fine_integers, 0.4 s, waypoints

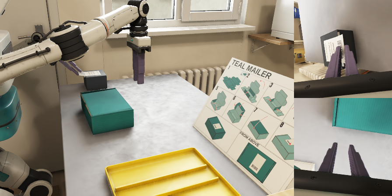R 590 -100 179, 0 0 -100, -6 100 0, 30. L 395 367 90, 66 -33 -67, -71 -1 -70, 9. Base. Camera 317 -999 500, 30 87 -39, 95 -32 0
59017,-10019,17914,995,-31399,-13,3012,39538,36741,8966,-17274,19684,-10772,934,0,0,0

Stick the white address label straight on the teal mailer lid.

59050,-10004,17859,994,-31394,-14,3012,39508,36674,10076,-17241,19676,-10789,326,8,-12,-4
